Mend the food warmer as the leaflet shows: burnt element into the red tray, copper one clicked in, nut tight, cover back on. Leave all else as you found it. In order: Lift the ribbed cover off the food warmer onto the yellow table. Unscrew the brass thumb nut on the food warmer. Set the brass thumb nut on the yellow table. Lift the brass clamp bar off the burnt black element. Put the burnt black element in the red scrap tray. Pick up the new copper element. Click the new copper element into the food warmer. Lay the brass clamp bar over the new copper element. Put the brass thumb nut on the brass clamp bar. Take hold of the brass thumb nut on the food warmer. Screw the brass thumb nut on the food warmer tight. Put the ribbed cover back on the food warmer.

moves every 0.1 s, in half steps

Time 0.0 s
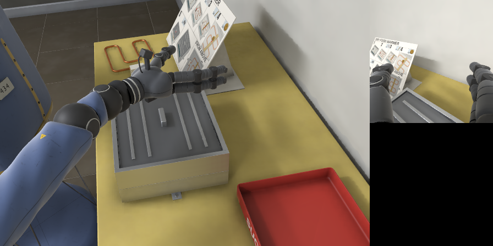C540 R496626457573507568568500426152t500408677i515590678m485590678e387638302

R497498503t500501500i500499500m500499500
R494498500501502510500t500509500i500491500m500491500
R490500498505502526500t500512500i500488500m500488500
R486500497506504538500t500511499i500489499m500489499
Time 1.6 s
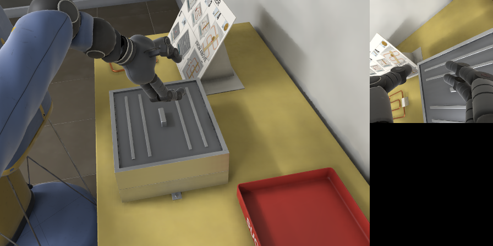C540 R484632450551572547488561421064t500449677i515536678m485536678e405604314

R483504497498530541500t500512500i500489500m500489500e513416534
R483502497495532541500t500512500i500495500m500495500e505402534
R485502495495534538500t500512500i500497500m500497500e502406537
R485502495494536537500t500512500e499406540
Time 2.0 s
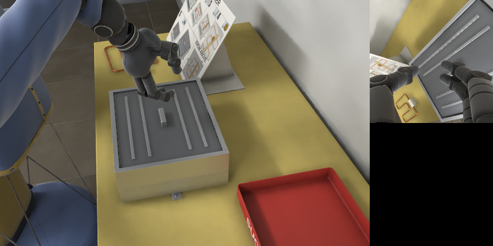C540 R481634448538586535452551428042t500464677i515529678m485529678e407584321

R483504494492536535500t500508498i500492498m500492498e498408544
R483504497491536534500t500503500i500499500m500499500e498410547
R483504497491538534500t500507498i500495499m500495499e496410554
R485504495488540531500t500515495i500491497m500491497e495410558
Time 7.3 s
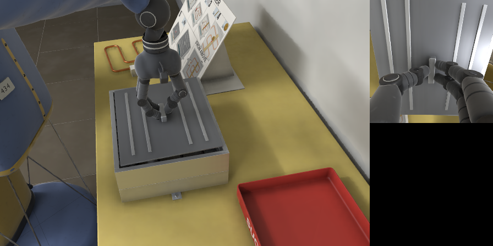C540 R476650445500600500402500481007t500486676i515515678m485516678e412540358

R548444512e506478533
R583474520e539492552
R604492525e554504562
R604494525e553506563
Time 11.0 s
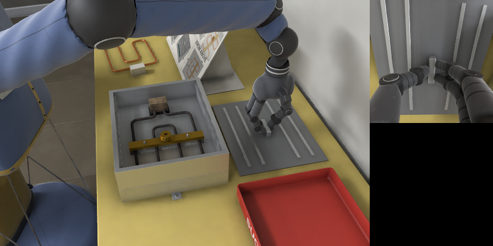C540 R548681459495600500402495481008t500486676i515516678m485516678e456567407

R497496503t500524488i500479491m500478490
Rt500508496i500493497m500492497
Rt500499500i500501500m500501500
R500496503t500498500i500502500m500502500
R500496503t500498500i500503500m500503500
Rt500497500i500503500m500503500
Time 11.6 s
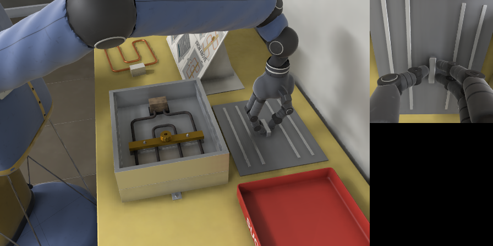C540 R548681459495600500402495481014t500483676i515519678m485519678e456567408

Rt500489500i500510499m500510499
R499488501t500493501i500506500m500506500
R497466500t500489501i500509500m500509500
R497440503
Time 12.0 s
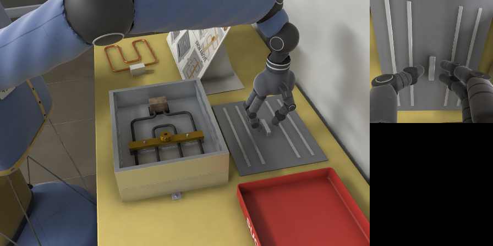C540 R548676458495600500402495481034t500472677i515528678m485528678e455565408

R497414503e485462531
R494398500499500501500e478452538
R487392498499504501500
R472400494500510500500
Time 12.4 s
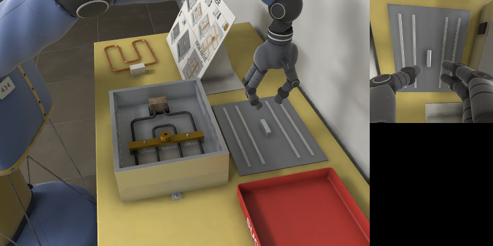C540 R546655458495600500401495484040t500468677i515531678m485531678e450554412

R448414483499520499500
R427434473499528499500e447444451
R413462470497534500500e446452435
R407482470497536500500e455476419
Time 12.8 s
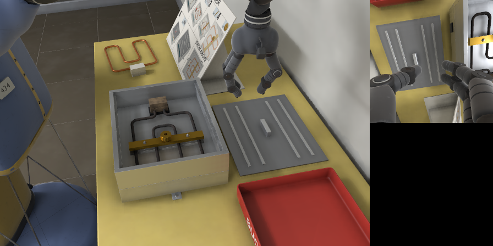C540 R530643452497600499400497506040t500468677i515531678m485531678e438542400

R407494470500536500500e461494407
R409498469500536500500e461500407
R409498469499536501500e456492423
R407498470499536501500e445480434
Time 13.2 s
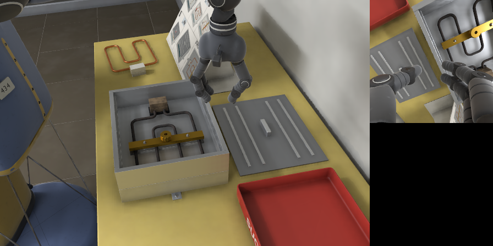C540 R511643445498600500405498533040t500468677i515531678m485531678e427539380

R406498471500536500500e445486434
R407498470500536500500e449500427
R407498467500538500500
R409502469500536500500
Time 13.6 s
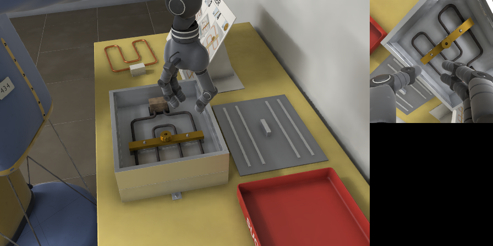C540 R490643438500600500418500558040t500468677i515531678m485531678e414538364

R410508470500534500500
R425518477499528501500e467518446
R455532488500518503500e489518469
R482534498500508503500
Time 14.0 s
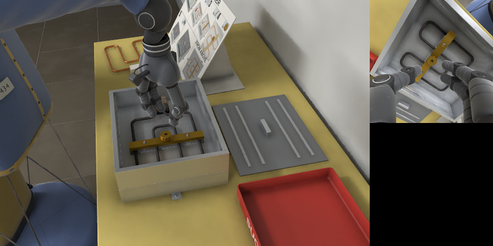C540 R477649434500600500430500571040t500468677i515531678m485531678e406541352

R496520501
hold
hold
hold
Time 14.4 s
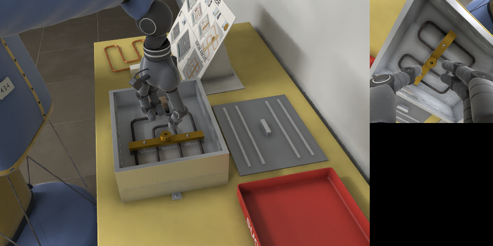C540 R477650434500600500430500571040t500468677i515531678m485531678e407542351

hold
R500518500500514500500
R500536497500526500500
R500542497499522499500
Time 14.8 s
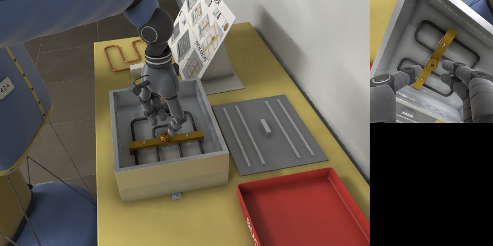C540 R478656433500600500439500579040t500468677i515531678m485531678e409545350

R499536501499514499500
R497530503
R497528503500502500500
R499516501e504510493
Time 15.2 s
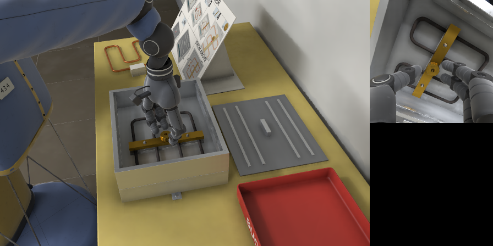C540 R478663433500600500443500582040t500468677i515531678m485531678e413549349

Re499502496
hold
Rt500505500i500496500m500495500
Rt500513500i500488500m500488500
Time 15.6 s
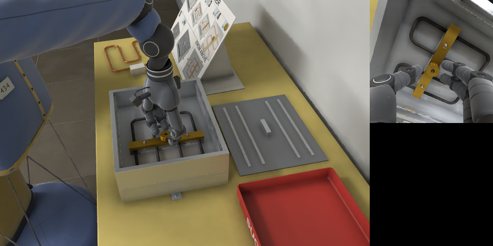C540 R478663433500600500443500582035t500471677i515529678m485528678e413549349

Rt500513500i500488500m500488500
Rt500506500i500489500m500493500
Rt500502499i500499499m500499499
R499498501t500512495i500492497m500492497
Rt500522490i500484493m500484493
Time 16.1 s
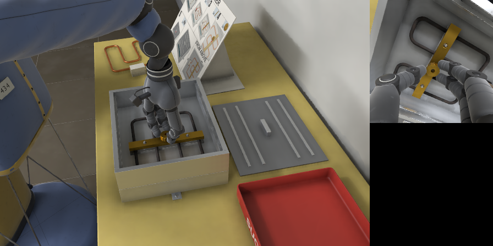C540 R478663433500600500443500582020t500479677i515522678m485521678e413549349

Rt500529486i500477491m500478491
Ri500477491m500478491
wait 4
R499494504
hold
hold
R499494504500472500500
R500494506500442500500e496494501
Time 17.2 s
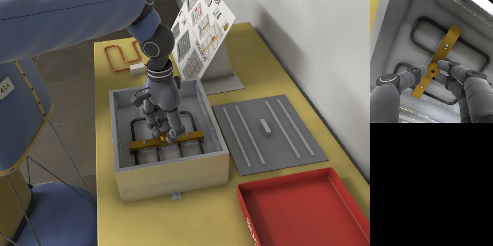C540 R478663433500600500436500577017t500481676i515521678m485520678e413549350

R500494506500422500500
R499494504500412500500e493488507
R499494504500410500500
R499494504500408500500e493486507
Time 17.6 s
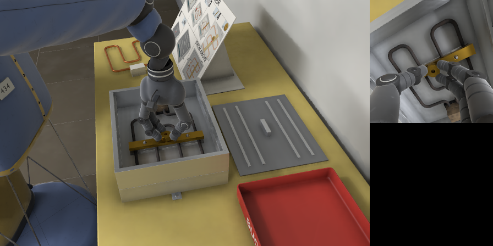C540 R478663433500600500403500525017t500481676i515520678m485520678e411546352

R499494504500408500500
R499494504500410500500e493486507
R497494503500412500500
R497494503500410500500e491486505
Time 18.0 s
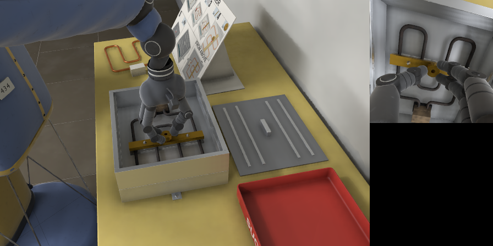C540 R478663434500600500409500458017t500481676i515520678m485520678e410543354

R497494503500410500500
R497494503500410500500e491486508
R497494500500410500500
R497494500500410500500
